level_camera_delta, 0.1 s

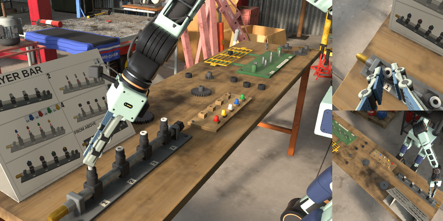R -162 397 643, -52 85 -12, -20 1 98, 18. Base. Camera 528, 0 41 91, 100 -1 0

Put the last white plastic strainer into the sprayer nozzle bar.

R500515500500500500482 B500500500
